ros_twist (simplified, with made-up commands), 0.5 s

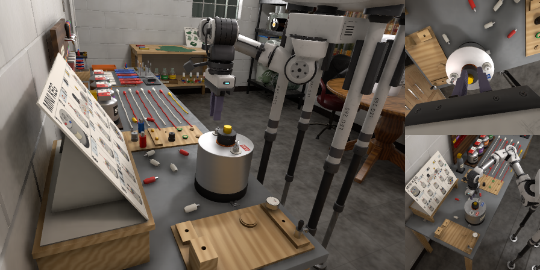R 630 0 247, 1 1 -100, -35 -94 -1, 22. Base. Camera 1103 533 518, -57 -70 -43, -80 60 7

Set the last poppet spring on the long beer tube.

twist: {linear: {x: 0.032, y: -0.234, z: -0.031}, angular: {x: 0.00, y: 0.00, z: -0.15}}
gripper: {position: 0.026}
cmd_vel: {linear: {x: 0.000, y: 0.000}, angular: {z: 0.000}}
